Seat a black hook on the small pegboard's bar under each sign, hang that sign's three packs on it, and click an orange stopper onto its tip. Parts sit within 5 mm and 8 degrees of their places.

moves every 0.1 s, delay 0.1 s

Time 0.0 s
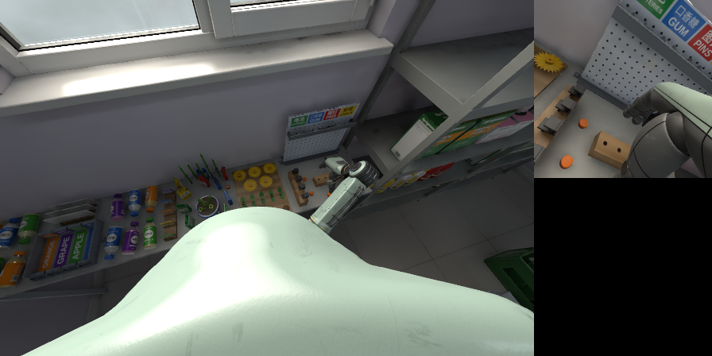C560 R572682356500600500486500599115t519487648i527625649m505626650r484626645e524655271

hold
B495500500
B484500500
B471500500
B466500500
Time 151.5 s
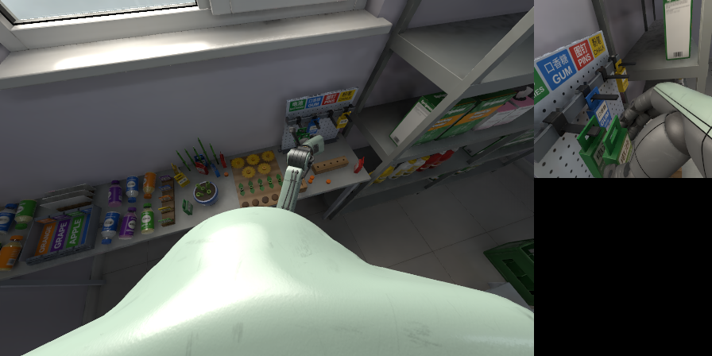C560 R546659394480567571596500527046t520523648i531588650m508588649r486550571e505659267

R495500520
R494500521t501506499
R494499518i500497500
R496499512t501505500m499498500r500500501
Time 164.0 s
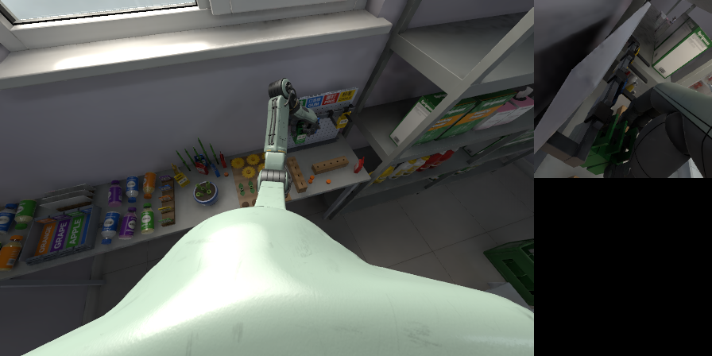C560 R543656403501600490598501519047t519522649i531588650m508587649r486549578e506629319

hold
hold
hold
hold
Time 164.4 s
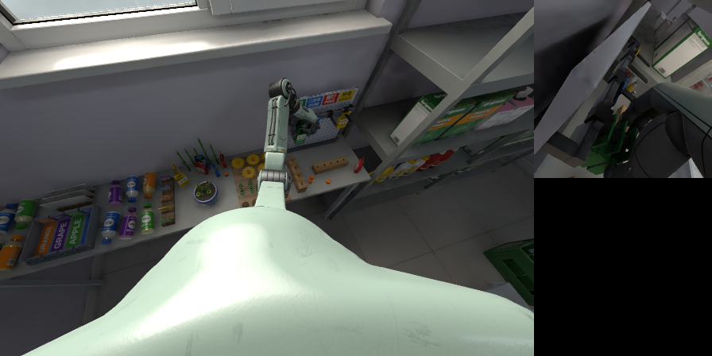C560 R543656404501600490598501519047t519522649i531588650m508587649r486549578e506629319

Rt500501500i500499500
hold
Rt500499500i500501500
Rm500501500
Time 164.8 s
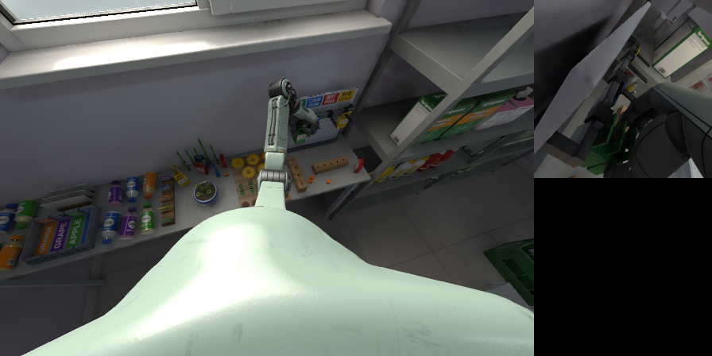C560 R543656404501600490598501519047t519522649i531588650m508587649r486549578e506629319

Rt500499500i500501500m500502500
Rt500499500i500502500m500502500
Rt500497500i500503500m500504500
Rt500495500i500506500m500505500
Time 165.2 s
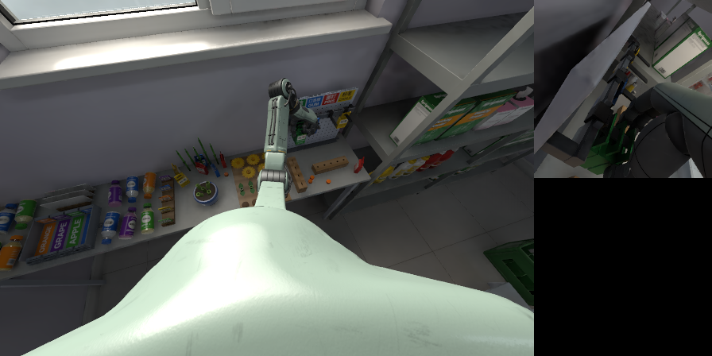C560 R543656404501600490598501519050t519520649i531590650m508589650r486549578e506629319

Rt500497499r500500501
Rm500503500
R500499500
R500496500t501500500i500500499r500500501
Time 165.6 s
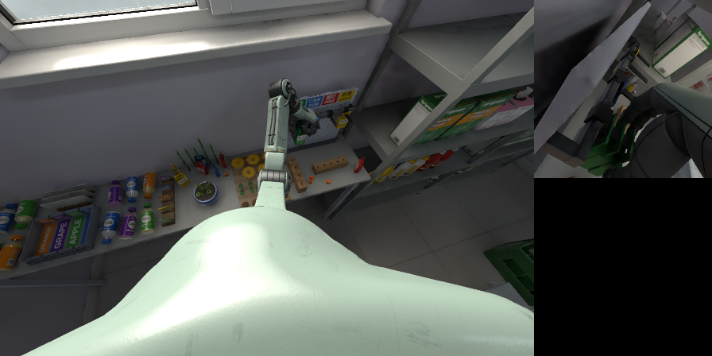C560 R543656404501600490598501519059t519517648i531595650m508594650r486549579e506629319

R500492500
R500484501
R503478500500499500500
R511476496500496500500t500501500
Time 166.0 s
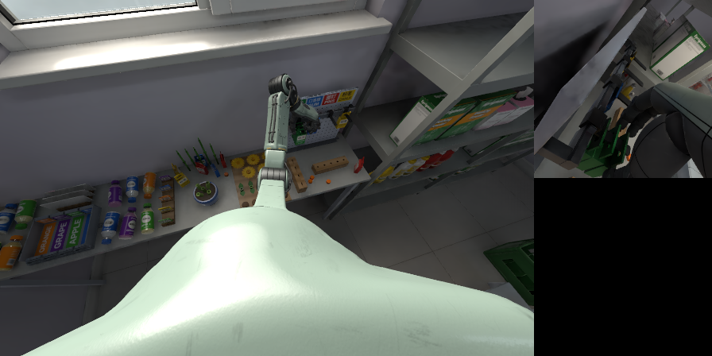C560 R543650404501600490598501519059t520517648i531595649m508595650r486549580e506628321

R520479490500493500500
R531486484500490500500
R540493480500487500500
R545501480500484500500
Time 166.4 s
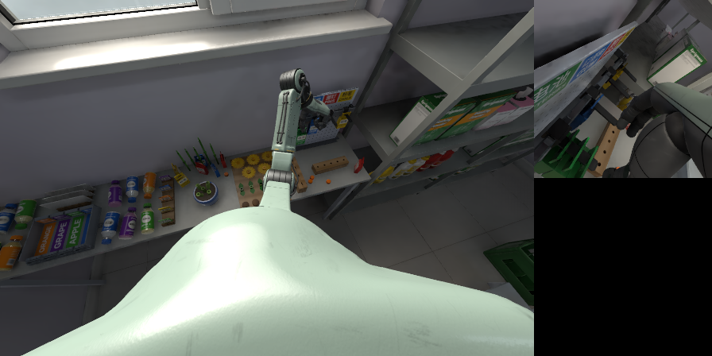C560 R554643399502600491595501532058t520518648i531595649m508595650r486549580e511629319

R547509482499483499500
R548516485499483499500
R548520489500483500500
R548526492501483500500
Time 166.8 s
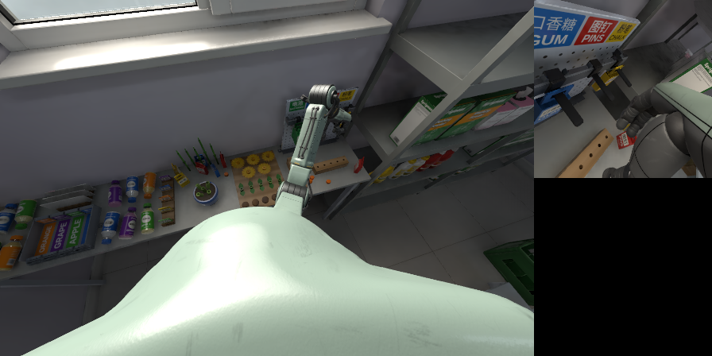C560 R572646392505599490585501552058t520518648i531595649m508595650r486549580e521635310

R548531495501483499500
R547533497500483499500
R547533498500483499500
R547533498501483499500
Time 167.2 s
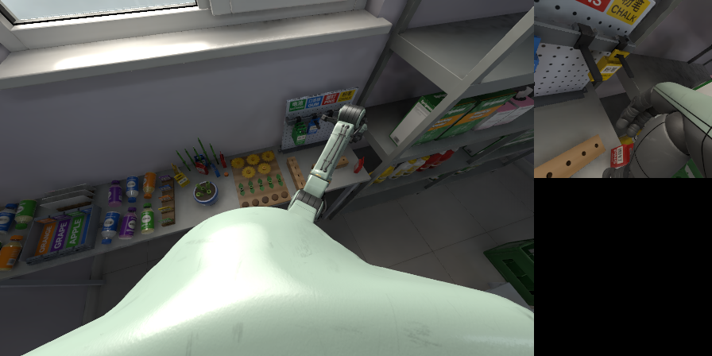C560 R593659389508599491568501573058t520518648i531595649m508595650r486549580e532638302

R547533497501483499500
R545531497501484499500
R542530498501485500500
R535524499501488500500
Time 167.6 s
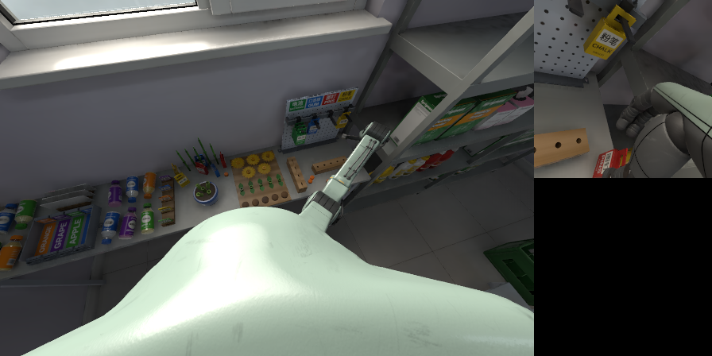C560 R614673388510599493547501588058t520518648i531595649m508595650r486549580e544634299

R526518499501491499500
R515511499501494499500
hold
hold
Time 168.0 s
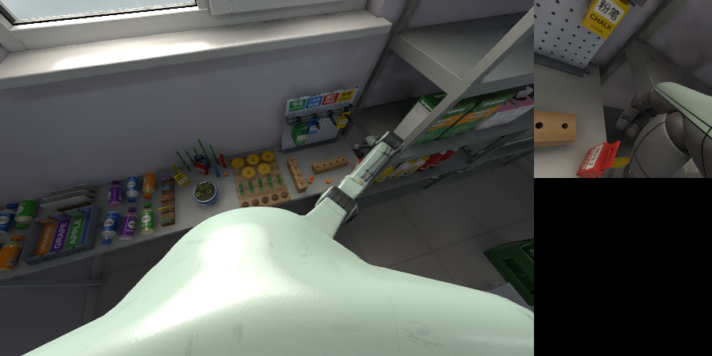C560 R626682387511599496533500594058t520518648i531595649m508595650r486549580e553627299

hold
hold
hold
R500505500t500497500i500502500m500503500
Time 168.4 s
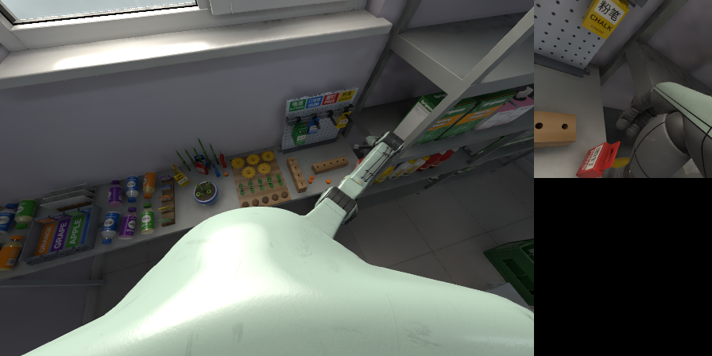C560 R626682387512599496534500594058t520518648i531595649m508595650r486549580e553627299

R501510500t500496500i500503500
R502516500m500503500
R503520499
R502522499
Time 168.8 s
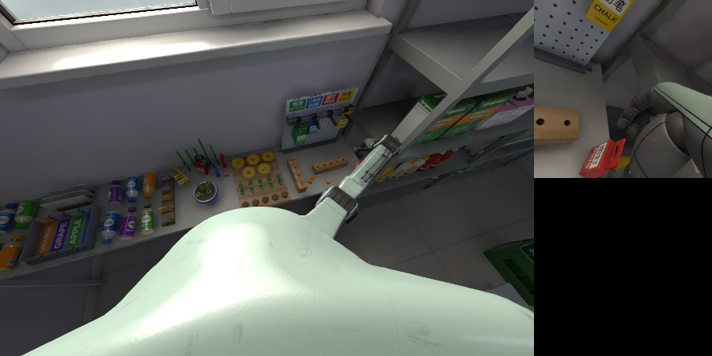C560 R627687387511599496534500594065t520514648i531598649m508598650r486549580e553627299

R502519499
R502514499
R501509500
R500504500
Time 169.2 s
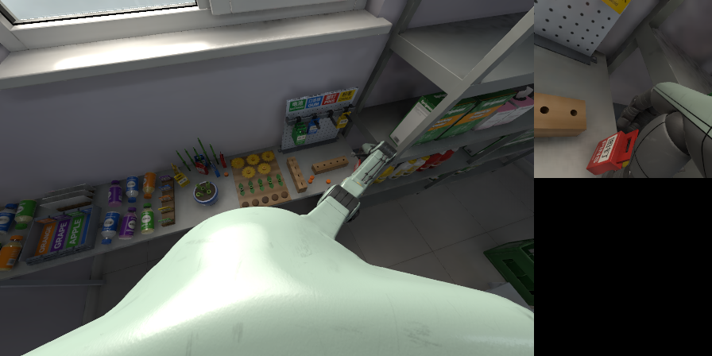C560 R628695387511599496534500594065t520514648i531598649m508598650r486549580e554626300

hold
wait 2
Rt500505500i500496500m500497500
Rt500506500i500495500m500493500
Rm500495500
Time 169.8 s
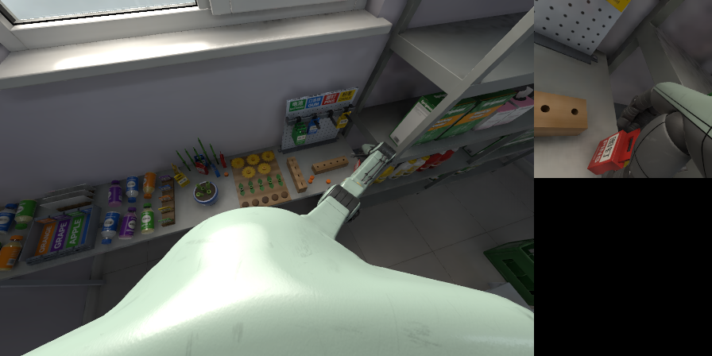C560 R628695387512599496534500594064t520515648i531597649m508598650r486549580e555625300

Rt500504500i500496500m500495500
Rt500504500i500496500m500496500
Ri500496500
Rt499500500i500500501m500499500
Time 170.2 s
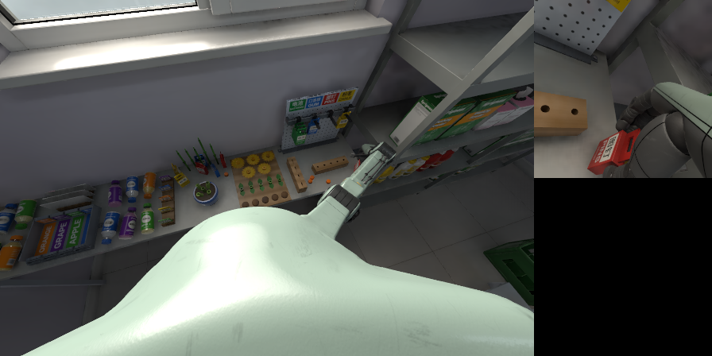C560 R628695387512599496534500594051t520521648i531591649m508591650r486549580e555625300

Rt500505499i500498500m500498499r500500498
Rt501510499i499496500m500496499r500500496
Rt501512499i499495499m500495499
R500498500m500495499r500500496
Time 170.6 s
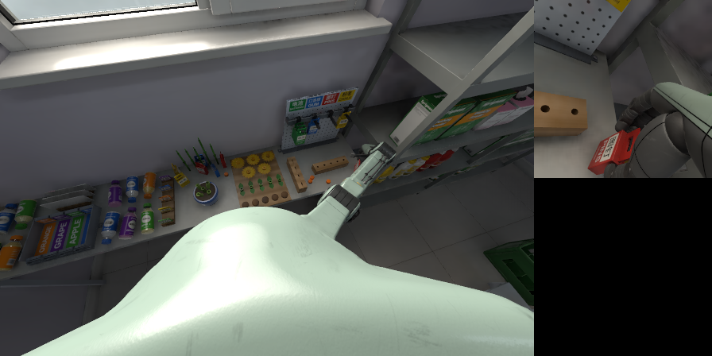C560 R628695387512599496534500594047t520524648i531589650m508589649r486549578e555625300

R500494500t500511499i500493499m500492499r500500497
R496486501500502500500t500509498i500494499m500493499r500500497
R490478502500505500500t500507499i500496500m500495500r500501497
R483472503500510500500t500505499i500497500m500497499r500501497
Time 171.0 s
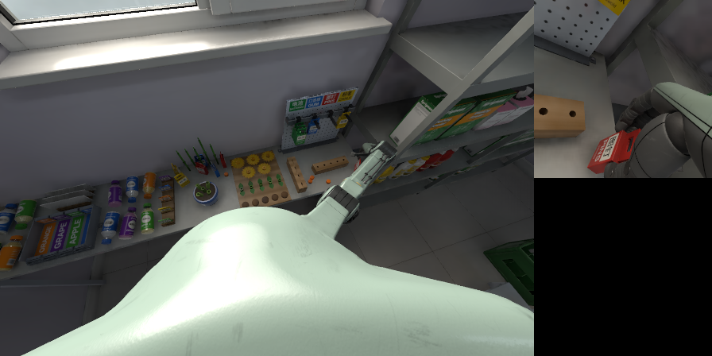C560 R627693387511599496535500594045t520524649i531588650m508588650r486549574e553627299

R474470504500516500500t500504500i500498500r500501497
R468469505500520500500t500503499i500499499m500498499r500501499
R462467507499523500500t500502500i500499500r500500501
R459465510499525500500r500499503
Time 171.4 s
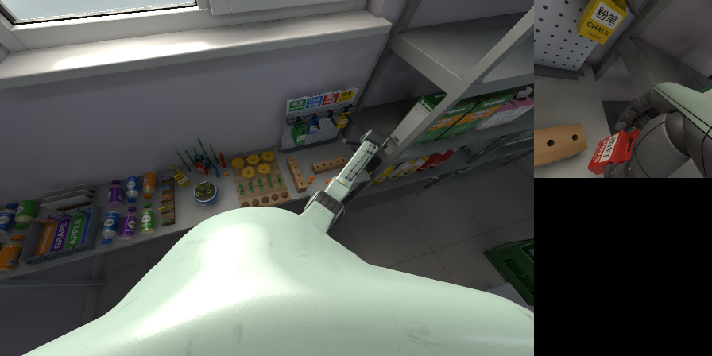C560 R617680389510599494554499584046t519523649i531588650m508588650r486550570e544634299

R458466514499527500500t500504500r500499503
R459468519499527501500t500506499
R461470526499527501500t500504500
R464474529499525500500
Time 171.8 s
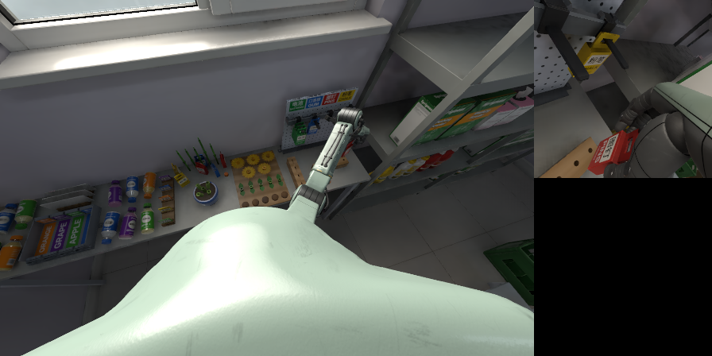C560 R599665394507599491583499556047t519523649i531589650m508588650r486549573e533634307

R472480526499520500500t500502500m500498500r500500501
R481487520499513500500i499499500
R491494510499506500500i499500500r500500502
R497498502t500502500m500499500r500500502
